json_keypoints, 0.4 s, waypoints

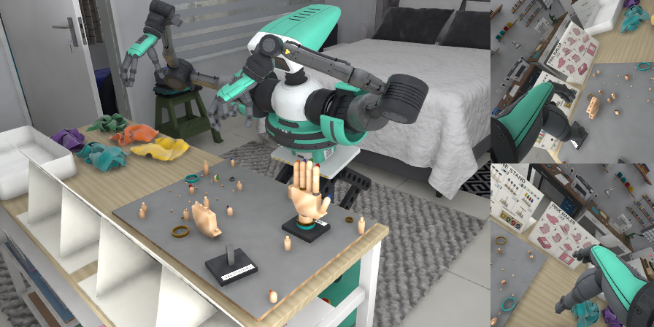R 461 -302 1192, 0 -1 -100, 100 0 0, 96, tips 15 -12 123, 21 106 124, 4 106 125, -13 107 122, -28 104 102. L 457 100 1132, 1 0 -100, -76 65 0, 62, tips 15 -9 124, 24 -86 126, 6 -87 125, -10 -40 66, -22 -39 59. Base. Camera 1127 875 1512, -60 -67 -44, -72 69 -6
{"right": {"points": [461.4, -300.8, 1312.3, 403.4, -301.6, 1192.3, 519.4, -301.7, 1192.3], "thumb": [14.9, -12.0, 123.1], "index": [21.1, 105.6, 124.2], "middle": [3.9, 106.3, 125.3], "ring": [-12.5, 106.7, 121.6], "little": [-28.2, 104.4, 102.2]}, "left": {"points": [456.3, 99.9, 1251.6, 425.5, 126.6, 1131.4, 488.3, 73.4, 1131.7], "thumb": [15.2, -9.2, 124.5], "index": [23.8, -86.0, 125.6], "middle": [6.2, -86.9, 125.3], "ring": [-9.9, -40.3, 65.5], "little": [-21.7, -38.8, 59.4]}, "base": [0.0, 0.0, 0.000]}

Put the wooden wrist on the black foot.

{"right": {"points": [461.3, -300.9, 1312.4, 403.4, -301.7, 1192.3, 519.4, -301.8, 1192.4]}, "left": {"points": [408.5, 103.8, 1219.1, 392.1, 143.0, 1098.8, 426.3, 63.7, 1099.3], "thumb": [15.2, -6.0, 124.4], "index": [23.8, -87.7, 125.6], "middle": [6.1, -87.6, 125.3], "ring": [-10.0, -40.3, 66.6], "little": [-21.5, -38.8, 59.3]}}
